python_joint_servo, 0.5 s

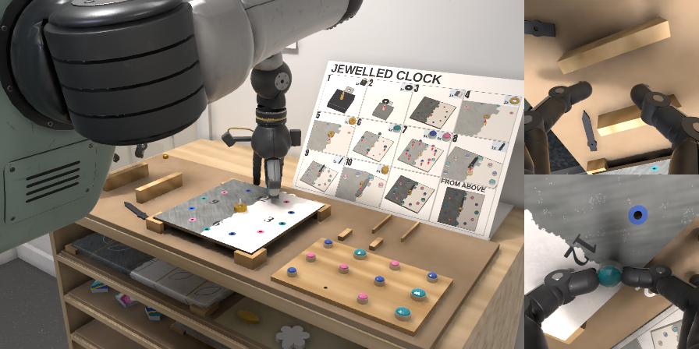R joints 100 1 -117 69 -68 19 118, 593 0 37, 0 0 -100, 75 67 0, 16, tips 0 -19 128, 23 78 145, 0 15 130, -23 79 145. L joints 119 51 -128 111 -70 11 -60, 494 313 91, 0 0 -100, 91 -42 0, 33, tips 0 26 145, 23 -101 131, 0 -25 147, -23 -102 129. Torso joints 706. Base. Camera -210 -577 465, 75 56 -36, 59 -80 -1
right.servo_j([1.745, 0.018, -2.049, 1.206, -1.178, 0.330, 2.053])
right.gripper.move(0.016)
right.move_thumb(0.000, -0.019, 0.128)
right.move_index(0.023, 0.078, 0.145)
right.move_middle(0.000, 0.015, 0.130)
right.move_ring(-0.023, 0.079, 0.145)
left.servo_j([2.082, 0.898, -2.236, 1.931, -1.224, 0.201, -1.043])
left.gripper.move(0.033)
left.move_thumb(0.000, 0.026, 0.145)
left.move_index(0.023, -0.101, 0.131)
left.move_middle(0.000, -0.025, 0.147)
left.move_ring(-0.023, -0.102, 0.129)
torso.move(0.706)
base.move(0.000, 0.000, 0.000)

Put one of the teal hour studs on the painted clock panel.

right.servo_j([1.744, 0.027, -2.043, 1.219, -1.175, 0.318, 2.067])
right.gripper.move(0.018)
right.move_thumb(0.000, -0.020, 0.128)
right.move_middle(0.000, 0.016, 0.130)
left.move_thumb(0.000, 0.027, 0.145)
left.move_index(0.023, -0.104, 0.128)
left.move_ring(-0.023, -0.103, 0.129)
